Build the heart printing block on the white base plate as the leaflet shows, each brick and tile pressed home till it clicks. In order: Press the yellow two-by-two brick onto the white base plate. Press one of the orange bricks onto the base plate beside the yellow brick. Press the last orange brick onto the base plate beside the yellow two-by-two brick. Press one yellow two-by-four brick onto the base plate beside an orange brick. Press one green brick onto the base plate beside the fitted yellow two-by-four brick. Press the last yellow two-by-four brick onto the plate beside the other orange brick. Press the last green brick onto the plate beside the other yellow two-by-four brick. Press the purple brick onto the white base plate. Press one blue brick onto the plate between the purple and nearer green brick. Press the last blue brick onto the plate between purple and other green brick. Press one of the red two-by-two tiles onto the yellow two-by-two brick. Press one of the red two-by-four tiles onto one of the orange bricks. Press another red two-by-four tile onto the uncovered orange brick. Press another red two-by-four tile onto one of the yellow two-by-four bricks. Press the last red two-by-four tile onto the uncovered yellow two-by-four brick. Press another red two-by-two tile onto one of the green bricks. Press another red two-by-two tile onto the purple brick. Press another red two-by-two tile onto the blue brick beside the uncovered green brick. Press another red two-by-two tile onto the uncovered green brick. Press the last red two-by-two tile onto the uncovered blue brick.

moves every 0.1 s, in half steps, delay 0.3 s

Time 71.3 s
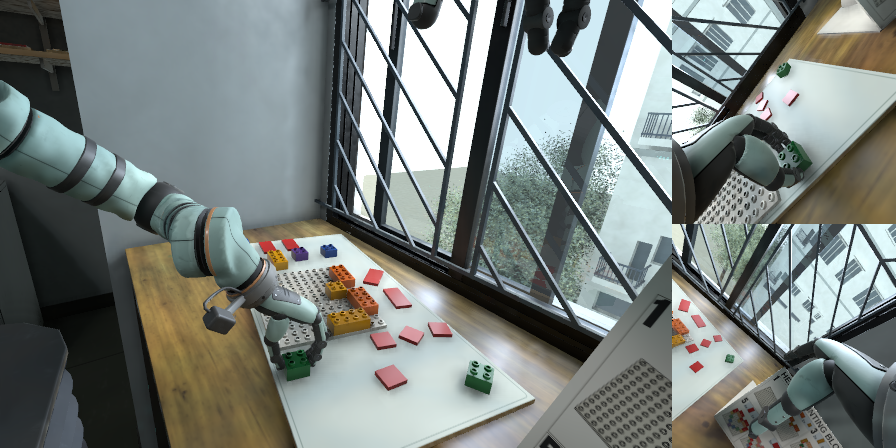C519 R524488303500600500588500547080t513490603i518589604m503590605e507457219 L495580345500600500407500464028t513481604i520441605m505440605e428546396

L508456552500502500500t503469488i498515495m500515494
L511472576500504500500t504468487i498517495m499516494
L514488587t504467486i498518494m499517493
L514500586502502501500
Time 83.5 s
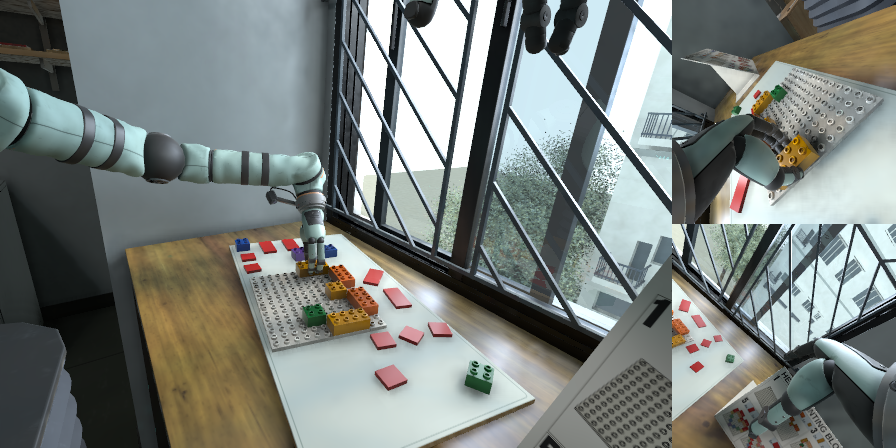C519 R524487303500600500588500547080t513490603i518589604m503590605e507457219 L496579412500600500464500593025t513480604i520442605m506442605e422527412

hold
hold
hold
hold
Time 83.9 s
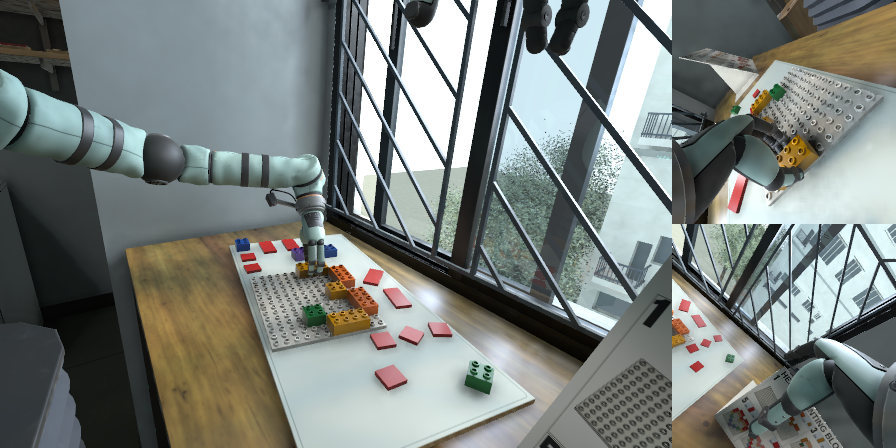C519 R524488303500600500588500547080t513490603i518589604m503590605e508457219 L496580412501600500464500593025t513481604i520443604m506443604e422528412

L498506501t502481495i499508498m499508498
L498496501t499500500i500501500m500501500
L498494499t500501500i500499500m500499500
Lt500501500i500499500m500499500
L498494499t500501500i500498500m500498500
L498488499i500499500m500499500
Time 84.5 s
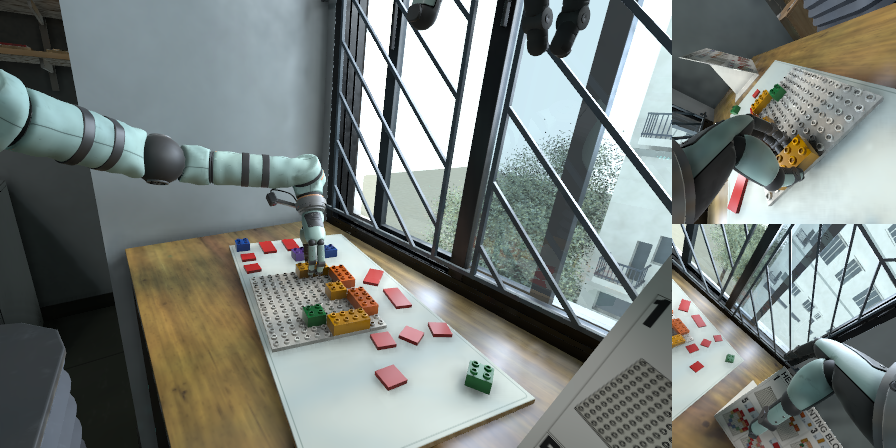C519 R525488304500600500588500547080t513490603i518589604m503590605e508457219 L496580412500600500464500593028t513482605i520442605m506442604e422527412

L498470499t500508499i500493500m500493500
L502454494498496499500t500507499i500492500m500492500
L521454471498486499500t500504500i500494501m500494501
L545466445500478500500i500499500m500499500
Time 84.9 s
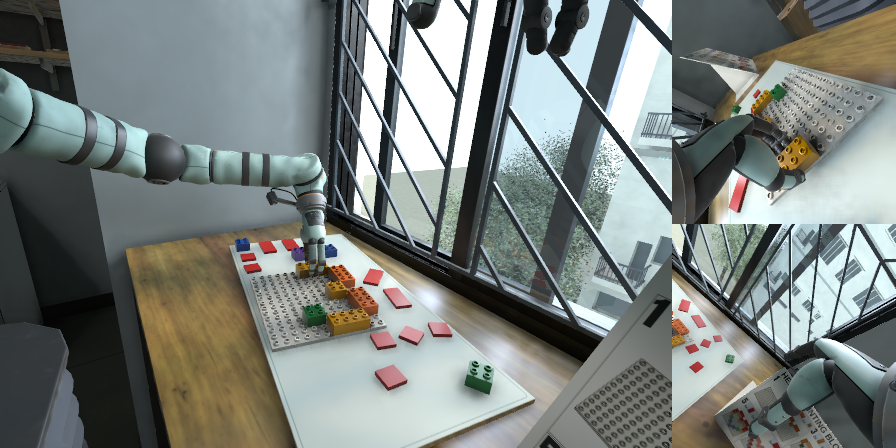C519 R524487304500600500588500547080t513490603i518589604m503590605e507457218 L496578412500600500464500593032t513484605i520439605m506439604e421526413

L560480430500476500500e531496488
L567492422500474500500t500499500i500501500e539500480
L567496422501472498500
L565496421501472498500
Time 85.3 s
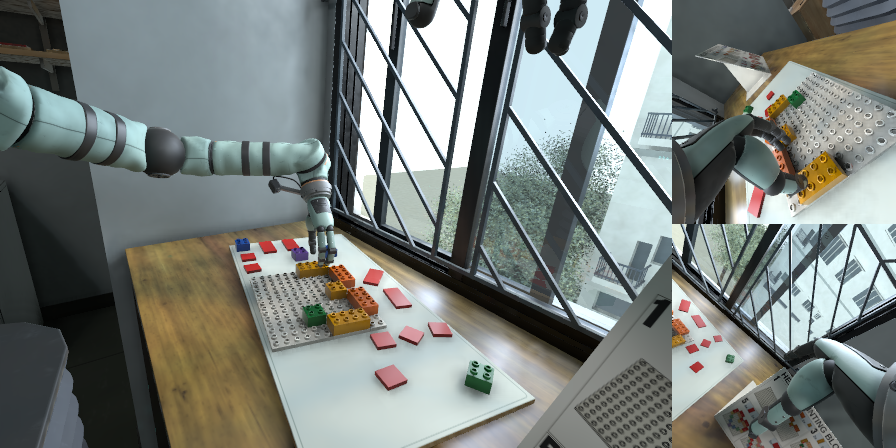C519 R524487304500600500588500547080t513490603i518589604m503590605e507457218 L501571407500600500455500589044t513489604i520432605m506432605e422524413

L565498421501472498500m500500501
L567498420499474498500
L567496420499474498500
L567498422501472498500
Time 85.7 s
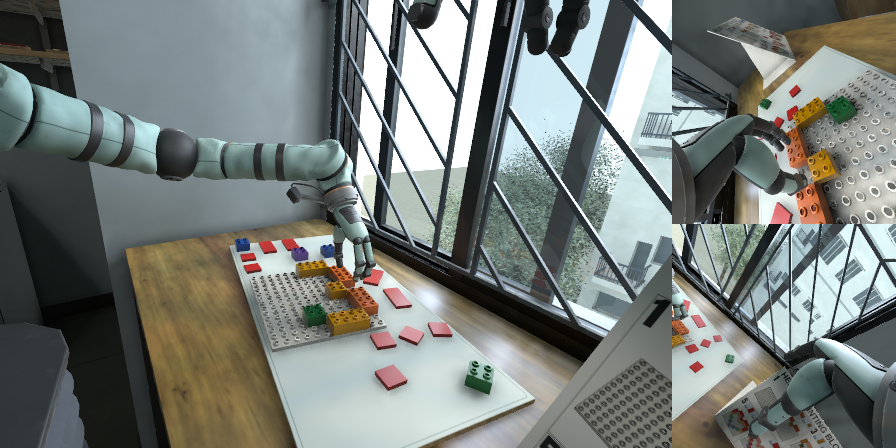C519 R524488304500600500588500547080t513490603i518589604m503590605e507457219 L518570388499600500436499577043t513489604i520433605m506433605e433525407

L567498422501472498500
L567498422501472498500
L565496421501472498500
L564496423501474498500
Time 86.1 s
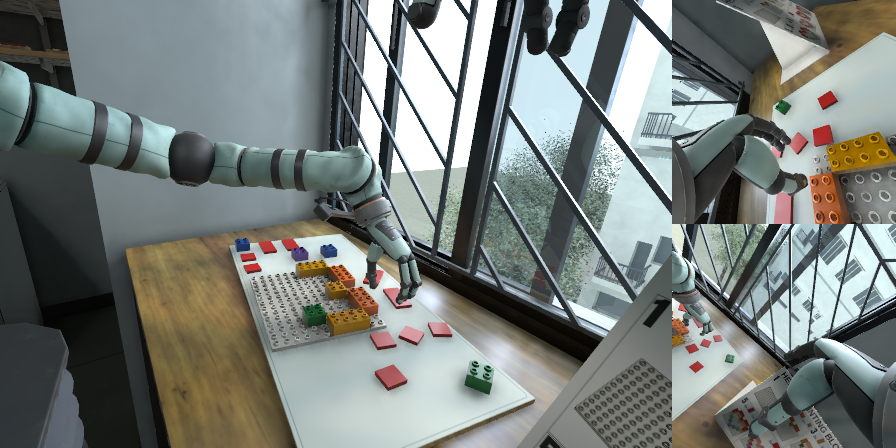C519 R524488303500600500588500547080t513490603i518589604m503590605e507457219 L533570370499600500421500562043t513489604i520433605m506433606e446524396

L561498428501474498500
L555502435502476499500
L545506447502480499500
L533512460501484498500
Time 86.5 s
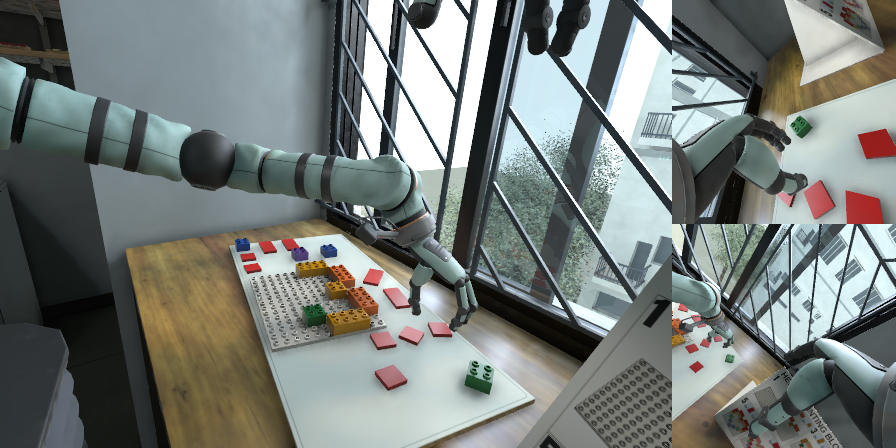C519 R524488303500600500588500547080t513490603i518589604m503590605e507457218 L548570353499600499411500545043t513489604i520433605m506433606e458521379

L518518476501490498500
L502520492502494499500
L496512501
L496504501501498498500
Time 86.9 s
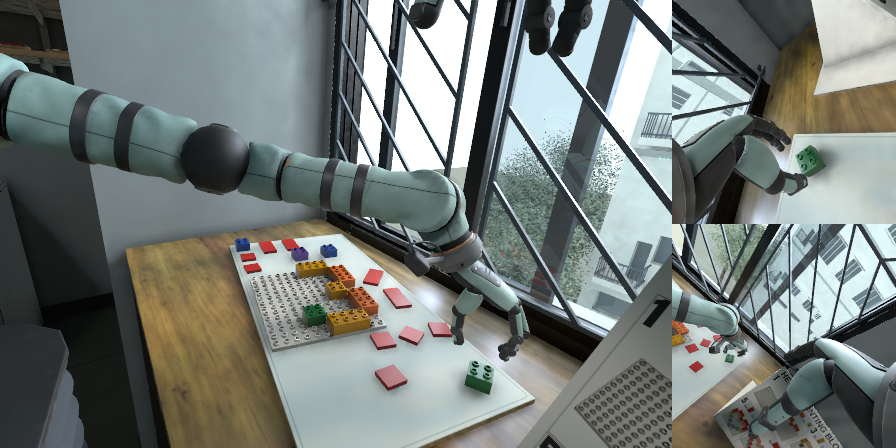C519 R524488303500600500588500547080t513490603i518589604m503590605e507457219 L558572342499600499405500532043t513489604i520433605m506433606e465518362

hold
hold
hold
hold
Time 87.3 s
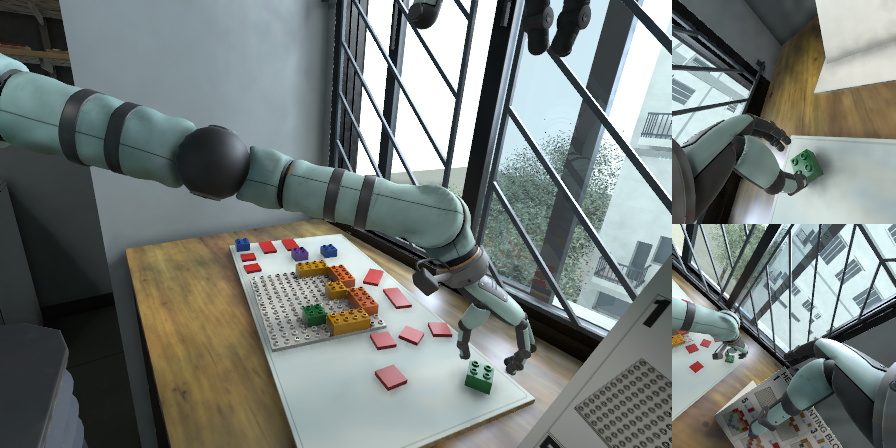C519 R524488303500600500588500547080t513490603i518589604m503590605e507457219 L559575342500600500405500530043t513489604i520433605m506433606e465518360

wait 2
L492498500500512500500
L490500499500522500500
L488500497500524500500
L488498499500518500500
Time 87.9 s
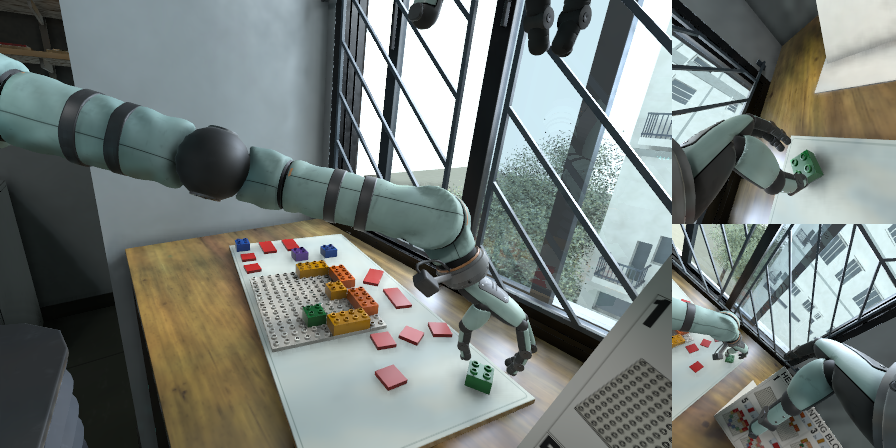C519 R524488303500600500588500547080t513490603i518589604m503590605e507457219 L559575342500600500405500530043t513489604i520433605m506433606e465518360

L488496499
hold
hold
hold
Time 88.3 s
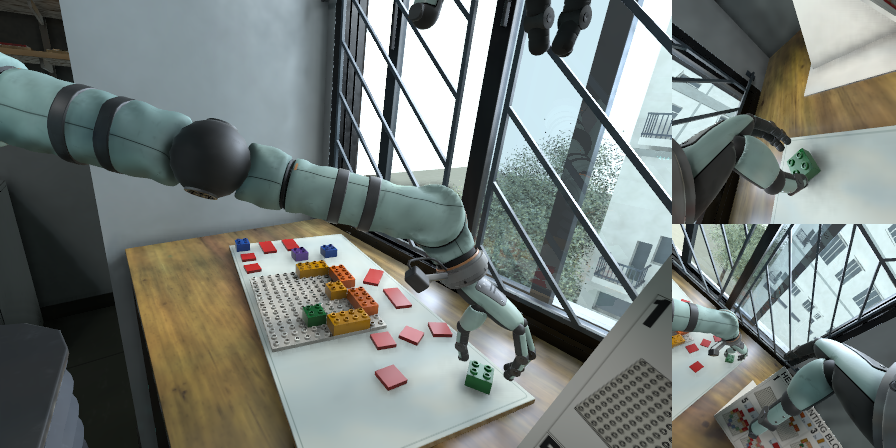C519 R524488303500600500588500547080t513490603i518589604m503590605e507457219 L558576341500600500411500545043t513489604i520433605m506433606e466516353

hold
hold
L492498500
L489506501
L487512500t500497500i500503500m500503500
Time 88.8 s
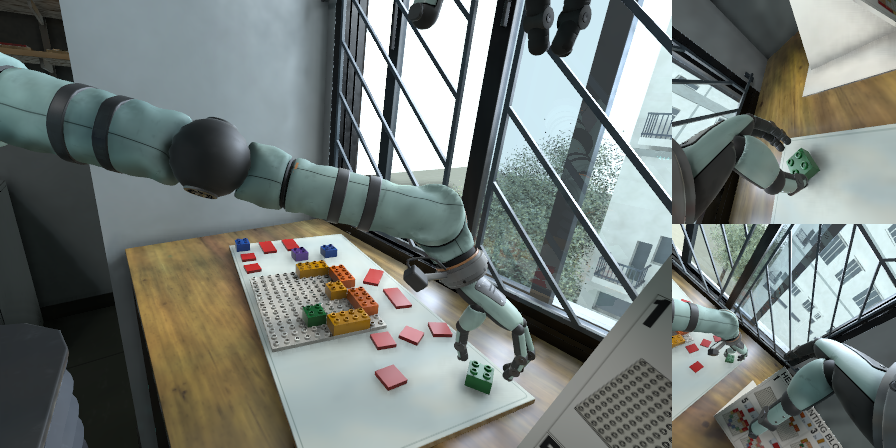C519 R524488303500600500588500547080t513490603i518589604m503590605e507457219 L558576341500600500411500545043t513489604i520433605m506433606e466516353

L490508499t500495500i500505500m500505500
Li500505500m500506500
Lt500496500i500505500m500505500
Lt500496500
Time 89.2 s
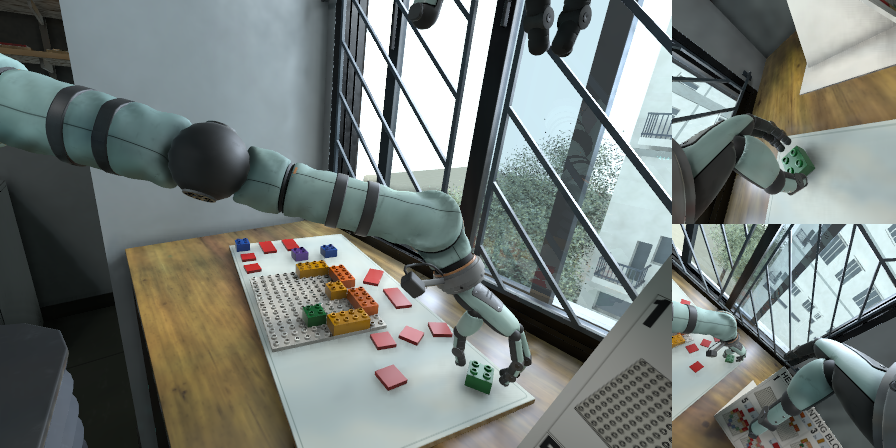C519 R524488303500600500588500547080t513490603i518589604m503590605e507457219 L557579341500600500411500545038t513486604i520436605m506436606e466517353

Lt500498500m500502499
Lt501488498i499507499m500507498
Lt500499500i500501500m500501500
Lt500495499i500503499m500502499
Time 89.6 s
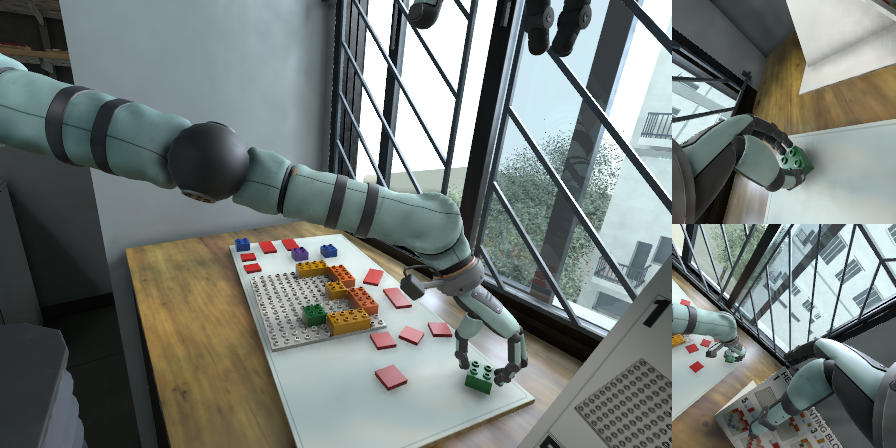C519 R524488303500600500588500547080t513490603i518589604m503590605e507457219 L557579341500600500411500545029t513482604i520440605m506440605e466517352

L493484502e495510530
L493462502t500495499i500503499m500503499e491512558
L482452511500494500500t500496500i500502500m500503500e481514584
L460454528501486498500t500496499i499502500m500503500e466518609
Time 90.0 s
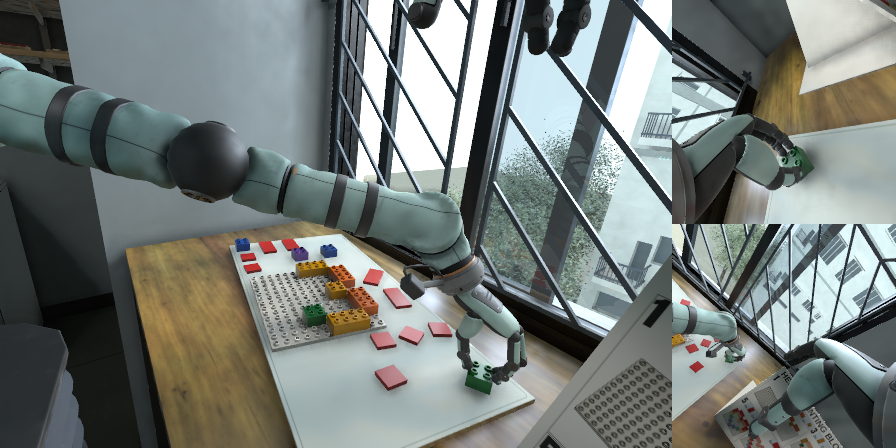C519 R524488303500600500588500547080t513490603i518589604m503590605e507457219 L557577341500600500411500545021t513477604i520444605m506443604e466517355

L442466541500482500500t500500501i500501501m500502501
L428480554498478499500t500500501i500502501m500503501
L419492564498474499500t500500501i500503500m500503501
L418496567498474501500t500498501i500505500m500504501
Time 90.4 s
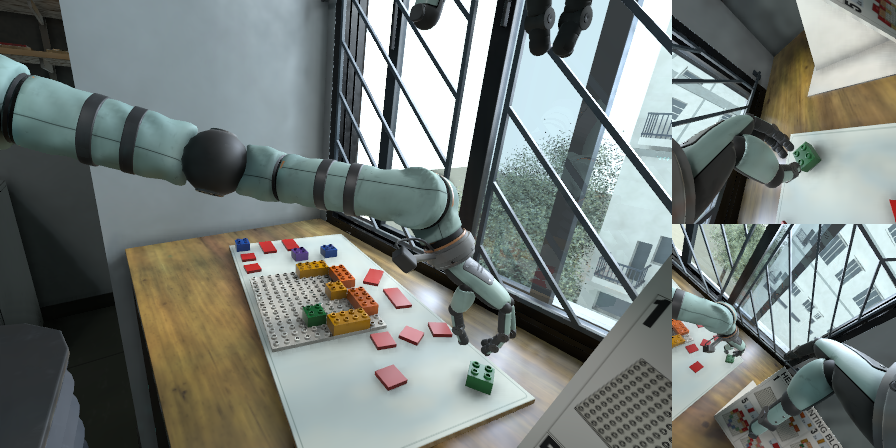C519 R524488303500600500588500547080t513490603i518589604m503590605e507457218 L551569347500600501407500537014t513473603i520446605m506447604e459521378

L418498567499474502500t500497500i500505500m500505500
L418498567499474502500t500496500i500504500m500505500
L420498568499474502500t500495500i500505500m500506500
L444496548499482502500i500505500m500505500
